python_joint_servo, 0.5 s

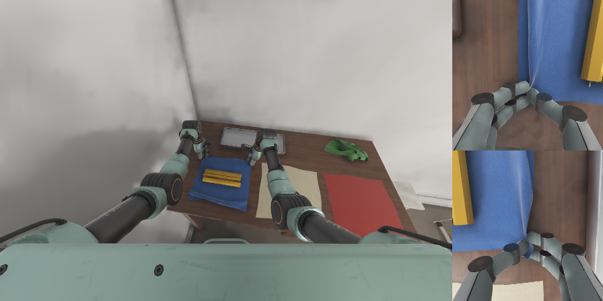R joints 25 -8 66 3 -89 13, 559 -132 828, 4 18 -98, 99 -17 0, 0, tips 0 -6 144, 12 6 145, -12 5 145. L joints 38 -9 46 0 -83 -4, 600 125 827, 0 -12 -99, -99 16 -2, 0, tips 0 7 144, 12 -6 145, -12 -5 146. Torso joints 807. Base. Head 0 55. Camera 127 0 1558, 57 0 -82, 0 -100 0
right.servo_j([0.440, -0.135, 1.154, 0.054, -1.548, 0.226])
right.gripper.move(0.000)
right.move_thumb(0.000, -0.006, 0.144)
right.move_index(0.012, 0.006, 0.145)
right.move_middle(-0.012, 0.005, 0.145)
left.servo_j([0.656, -0.152, 0.804, -0.002, -1.447, -0.072])
left.gripper.move(0.000)
left.move_thumb(0.000, 0.007, 0.144)
left.move_index(0.012, -0.006, 0.145)
left.move_middle(-0.012, -0.005, 0.146)
torso.move(0.807)
base.move(0.000, 0.000, 0.000)
head.move(0.001, 0.959)

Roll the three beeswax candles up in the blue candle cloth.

right.servo_j([0.482, -0.127, 1.089, 0.054, -1.490, 0.228])
right.move_thumb(0.000, -0.004, 0.143)
right.move_index(0.012, 0.005, 0.144)
right.move_middle(-0.012, 0.003, 0.144)
left.servo_j([0.695, -0.155, 0.736, -0.005, -1.365, -0.072])
left.move_thumb(0.000, 0.003, 0.142)
left.move_index(0.012, -0.004, 0.144)
left.move_middle(-0.012, 0.000, 0.144)
head.move(0.002, 0.959)
